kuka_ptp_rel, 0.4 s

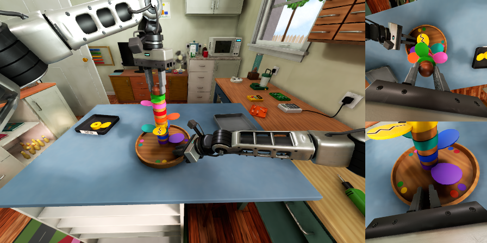R joints 81 26 -105 99 -115 22 17, 461 83 31, 27 74 -62, 94 -34 0, 15. L joints 112 26 -90 70 -74 106 -152, 511 155 276, 0 0 -100, 29 96 0, 35. Torso joints 361. Base. Head 8 36. Camera 125 12 430, 80 11 -59, 14 -99 0

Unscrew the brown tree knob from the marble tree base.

R: PTP_REL {A1 0.01, A2 0.00, A3 -0.02, A4 -0.02, A5 0.05, A6 -0.03, A7 -0.04}
L: PTP_REL {A1 2.01, A2 -0.12, A3 -3.61, A4 -0.05, A5 2.50, A6 -1.86, A7 34.99}
L: GRIP(27.4)
